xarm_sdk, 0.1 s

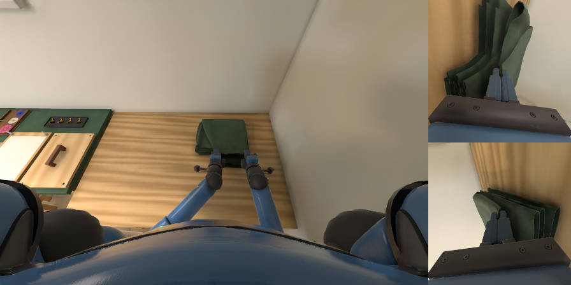R 491 -176 893, 88 3 -47, -47 -1 -88, 5. L 495 -13 894, 88 -7 -47, 47 -4 88, 5. Base. Head 0 57. Camera 100 0 1607, 54 0 -84, 0 -100 0
right.set_servo_cartesian([491.2, -175.6, 892.9, -118.0, 0.0, -88.4])
right.set_gripper_position(43)
left.set_servo_cartesian([495.2, -12.9, 893.6, 118.0, 0.1, 85.5])
left.set_gripper_position(46)
base.move(0.0, 0.0, 0.0)
head.move(0.1, 57.4)

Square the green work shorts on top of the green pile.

right.set_servo_cartesian([488.3, -175.6, 892.1, -117.9, 0.0, -88.4])
right.set_gripper_position(23)
left.set_servo_cartesian([492.3, -12.9, 892.8, 117.9, 0.1, 85.5])
left.set_gripper_position(25)
base.move(0.0, -0.2, 0.0)
